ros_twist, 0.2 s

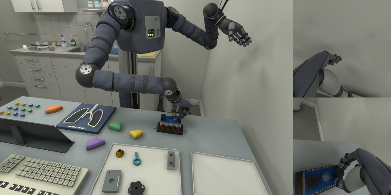R 428 -153 85, 0 -1 -100, 19 98 -1, 30, tips 15 25 125, 24 69 126, 7 69 125, -10 40 66, -21 39 59. L 531 183 420, 60 -45 -66, -50 -86 13, 96, tips 15 12 123, 21 -106 124, 4 -106 125, -13 -107 122, -28 -104 102. Base. Camera 758 -741 535, -60 65 -46, 73 68 0

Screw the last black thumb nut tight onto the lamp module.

right_twist: {linear: {x: -0.001, y: 0.001, z: -0.002}, angular: {x: 0.00, y: 0.00, z: 1.91}}
right_gripper: {position: 0.028}
right_thumb: {thumb_x: 0.000, thumb_y: 0.013, thumb_z: 0.000}
right_index: {index_x: -0.003, index_y: -0.016, index_z: 0.000}
right_middle: {middle_x: 0.000, middle_y: -0.010, middle_z: 0.000}
right_ring: {ring_x: 0.000, ring_y: 0.000, ring_z: 0.000}
right_little: {little_x: 0.000, little_y: 0.000, little_z: 0.000}
left_twist: {linear: {x: 0.000, y: 0.000, z: 0.000}, angular: {x: 0.00, y: 0.00, z: 0.00}}
left_gripper: {position: 0.096}
left_thumb: {thumb_x: 0.000, thumb_y: 0.000, thumb_z: 0.000}
left_index: {index_x: 0.000, index_y: 0.000, index_z: 0.000}
left_middle: {middle_x: 0.000, middle_y: 0.000, middle_z: 0.000}
left_ring: {ring_x: 0.000, ring_y: 0.000, ring_z: 0.000}
left_little: {little_x: 0.000, little_y: 0.000, little_z: 0.000}
cmd_vel: {linear: {x: 0.000, y: 0.000}, angular: {z: 0.00}}
